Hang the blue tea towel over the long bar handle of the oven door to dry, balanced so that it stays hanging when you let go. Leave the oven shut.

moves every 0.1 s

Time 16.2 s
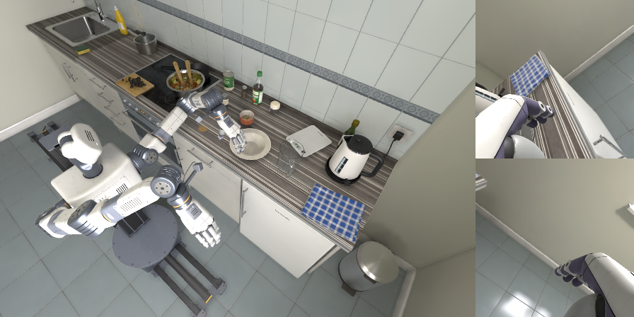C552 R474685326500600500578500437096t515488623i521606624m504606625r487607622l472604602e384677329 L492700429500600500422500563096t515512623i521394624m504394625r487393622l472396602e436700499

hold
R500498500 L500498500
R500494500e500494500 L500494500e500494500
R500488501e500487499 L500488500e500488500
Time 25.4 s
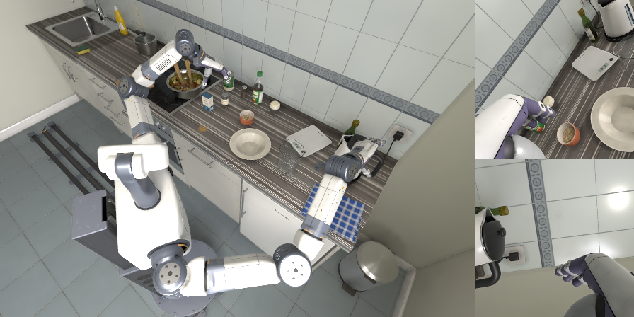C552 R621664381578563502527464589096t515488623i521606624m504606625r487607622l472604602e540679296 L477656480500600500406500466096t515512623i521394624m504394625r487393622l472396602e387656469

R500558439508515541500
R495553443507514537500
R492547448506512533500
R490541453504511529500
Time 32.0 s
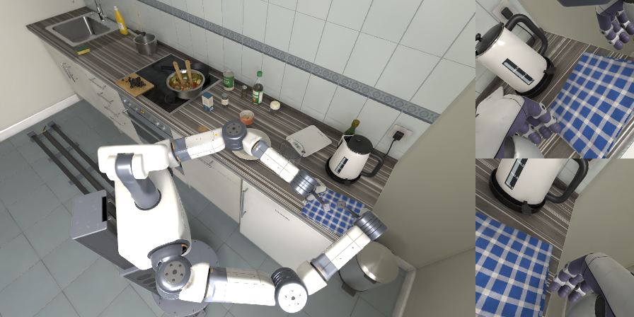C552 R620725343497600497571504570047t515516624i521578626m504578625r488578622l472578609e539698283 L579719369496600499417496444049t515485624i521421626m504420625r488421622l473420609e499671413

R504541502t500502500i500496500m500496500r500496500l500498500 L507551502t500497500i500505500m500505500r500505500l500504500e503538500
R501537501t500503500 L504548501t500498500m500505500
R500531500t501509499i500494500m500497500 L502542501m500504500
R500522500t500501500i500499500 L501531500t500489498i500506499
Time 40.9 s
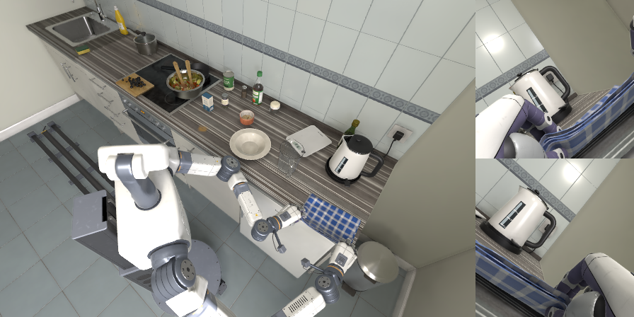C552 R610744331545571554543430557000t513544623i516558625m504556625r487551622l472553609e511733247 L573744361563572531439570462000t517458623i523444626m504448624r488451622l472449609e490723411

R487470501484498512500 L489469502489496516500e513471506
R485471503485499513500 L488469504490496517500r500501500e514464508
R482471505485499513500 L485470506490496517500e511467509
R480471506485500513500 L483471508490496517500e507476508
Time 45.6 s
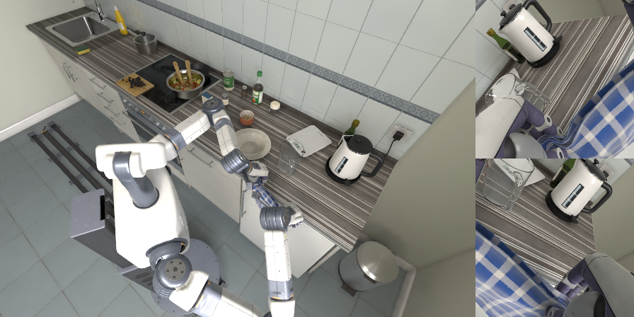C552 R547713344500600500579500562000t513544623i516558625m504556625r487551622l472553609e529702256 L523713385499600500408500462000t516457623i523444627m504448624r488452622l472450609e475675455

B488521505
B485524505
B483528506
B482532507
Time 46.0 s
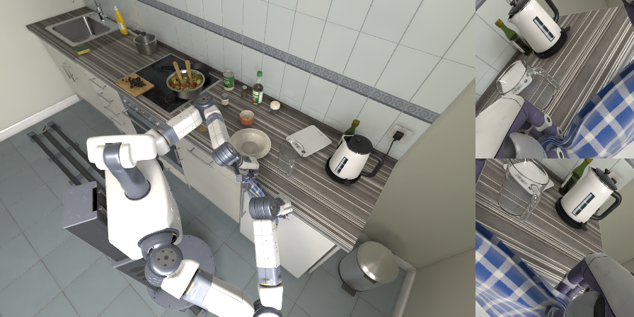C552 R539713353500600500578500563000t513544623i516558625m504556625r487551622l472553609e521702265 L514713393499600500408500461000t516457623i523444627m504448624r488452622l472450609e464675463

B480537509
R500500502 B478540509
B476543510
B475546510
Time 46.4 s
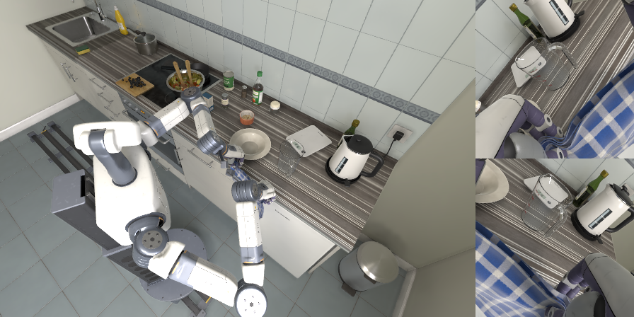C552 R522713370500600500576500565000t513544623i516558625m504556625r487551622l472553609e509702280 L497713409500600500409500458000t516457623i523444627m504448624r488452622l472450609e446675477

B474550511
B472553512
B471556513
B471560513
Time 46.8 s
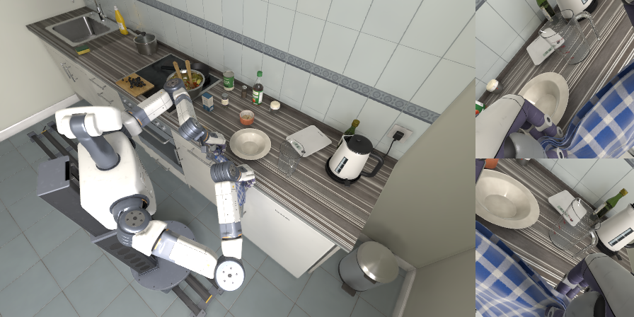C552 R503713390500600500574500568000t513544623i516558625m504556625r487551622l472553609e492702299 L476713428500600500411500455000t516457623i523444627m504448624r488452622l472450609e423675494

B470562513
B469564514
B469566514
B470568515
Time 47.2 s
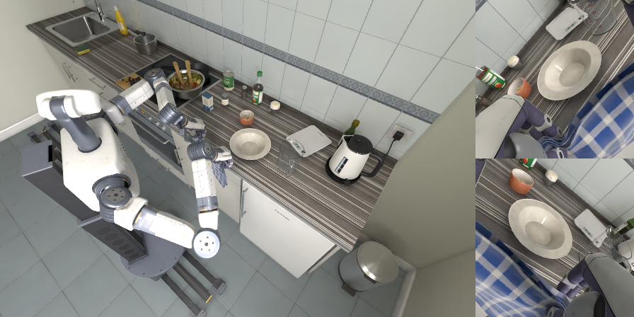C552 R479713414500600500571500571000t513544623i516558625m504556625r487551622l472553609e472702323 L451713451500600500413500451000t516457623i523444627m504448624r488452622l472450609e395675515

B470569515
B469571515
B470572515
B471573515
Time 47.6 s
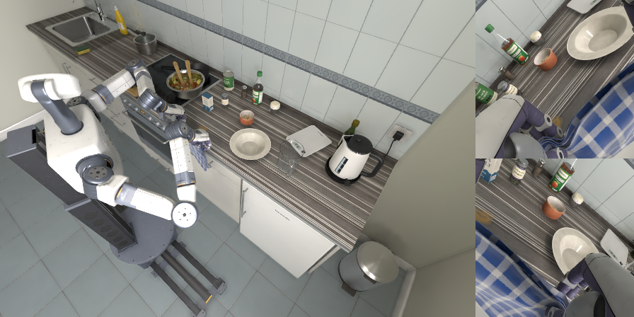C552 R457713436500600500568500573000t513544623i516558625m504556625r487551622l472553609e450702348 L427713472500600500415500448000t516457623i523444627m504448624r488452622l472450609e365675537

B472573516
B473573516
B474573515
B475572515
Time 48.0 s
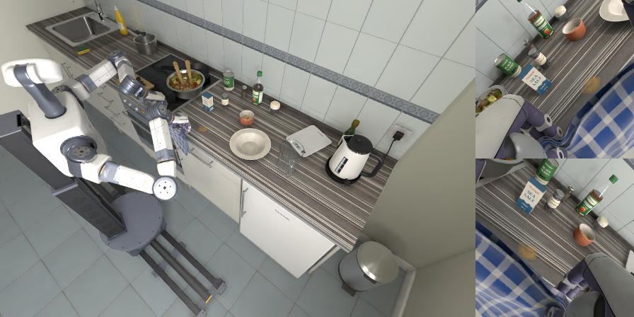C552 R430713463500600500565500576000t513544623i516558625m504556625r487551622l472553609e428702375 L398713498500600500417500444000t516457623i523444627m504448624r488452622l472450609e334675559

B475572515
B477571515
B478571514
B480568514
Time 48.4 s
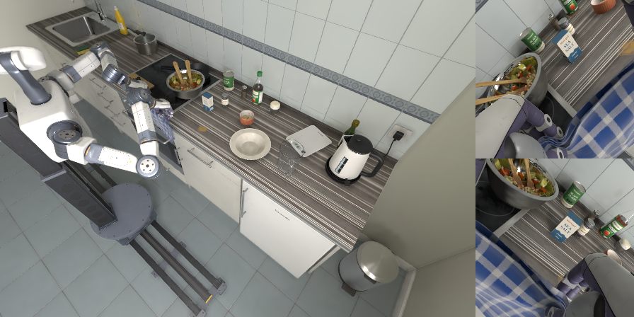C552 R401713491500600500561500579000t514544623i516558625m504556625r487551622l472553609e406702400 L368713525500600500420500440000t516457623i523444627m504448624r488452622l472450609e304675580

B481566513
B482563513
B483562512
B485559512
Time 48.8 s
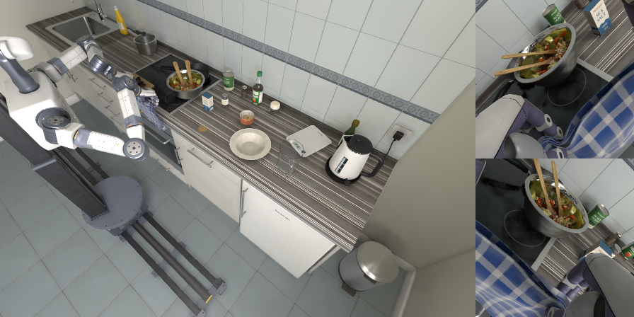C552 R377713514500600500558500582000t514544623i516558625m504556625r487551622l472553609e386702423 L343713546500600500422500437000t516457623i523444627m504448624r488452622l472450609e278675599

B486555511
B488552511
B489549510
B490546509
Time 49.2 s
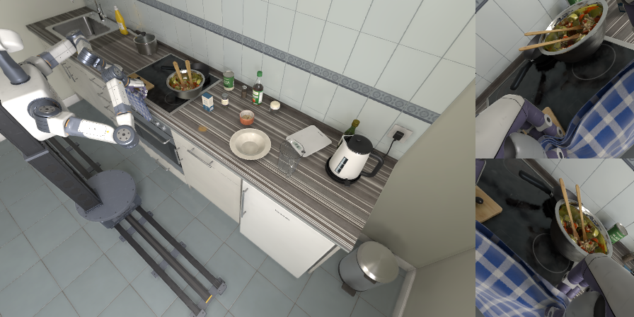C552 R358713532500600500555500583000t514544623i516558625m504556625r487551622l472553609e370702442 L323713563500600500424500435000t516457623i523444627m504448624r488452622l472450609e256675614

B491541508
B492537508
B493532507
B495528506
